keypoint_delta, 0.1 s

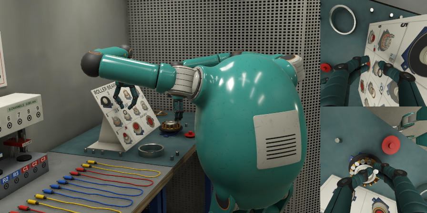R 68 491 1797, 0 100 0, 19 0 -98, 1, tips 0 -9 145, 12 6 146, -12 12 146. L -164 398 1677, -1 100 0, -98 -1 20, 20, tips 0 19 146, 12 -17 147, -12 -18 147. Base. Camera 577, -1 24 97, 100 3 0

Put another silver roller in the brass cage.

R500502499501500496499500505t500505498i500499500m500494497 L500500500496499501505499499t500500500i500500500m500500500 B500500500
